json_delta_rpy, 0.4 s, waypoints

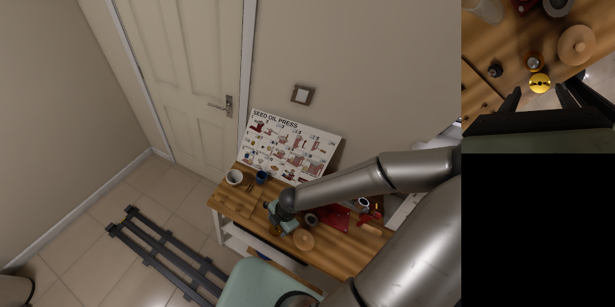R 296 142 881, 0 0 -100, -51 -86 0, 71. Base. Head 29 49. Camera 0 188 1589, 57 32 -75, 49 -87 0

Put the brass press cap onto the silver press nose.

{"arm": {"position": {"x": -0.7, "y": -5.0, "z": 0.0}}, "base": {"forward": 0.0, "left": 0.1, "turn_left": 0.0}}
